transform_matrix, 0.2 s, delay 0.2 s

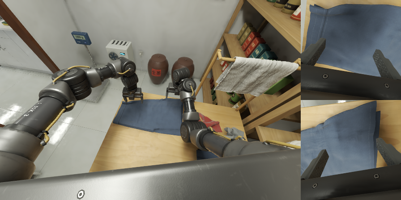R 579 -225 912, 1 0 -100, -19 -98 0, 100. L 570 62 912, 1 0 -100, -16 -99 0, 99. Base. Head -6 54. Camera 122 -7 1539, 58 -6 -81, -10 -100 0
right matrix: 0.982 -0.191 0.007 0.579 -0.191 -0.982 0.002 -0.225 0.006 -0.003 -1.000 0.912; gripper: 0.100
left matrix: 0.988 -0.155 0.007 0.570 -0.155 -0.988 0.001 0.062 0.007 -0.002 -1.000 0.912; gripper: 0.099
base: 0.000 0.000 0.000
head: -0.098 0.949

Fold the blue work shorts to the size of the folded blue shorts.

right matrix: 0.976 -0.216 0.006 0.590 -0.216 -0.976 0.002 -0.193 0.005 -0.003 -1.000 0.909; gripper: 0.084
left matrix: 0.981 -0.192 -0.001 0.530 -0.192 -0.981 0.002 0.041 -0.002 -0.002 -1.000 0.910; gripper: 0.087
